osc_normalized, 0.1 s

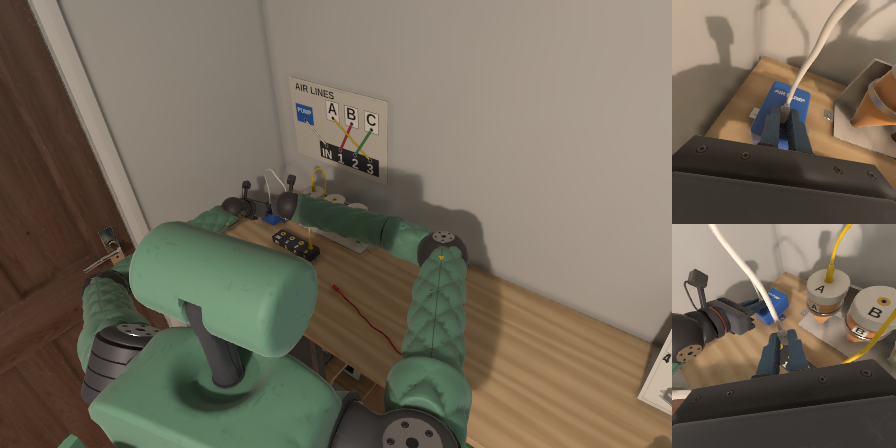R 894 400 189, 68 45 -58, 55 -83 0, 12. L 1013 565 75, 87 -11 -49, -12 -99 0, 12. Base. Camera -198 -292 1094, 71 34 -61, 38 -92 -6

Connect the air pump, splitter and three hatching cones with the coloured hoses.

[0.000, 0.000, 0.000, 0.000, 0.000, 0.000, 1.00, 0.000, 0.000, 0.000, 0.000, 0.000, 0.000, 0.58, 0.000, 0.000, 0.000]
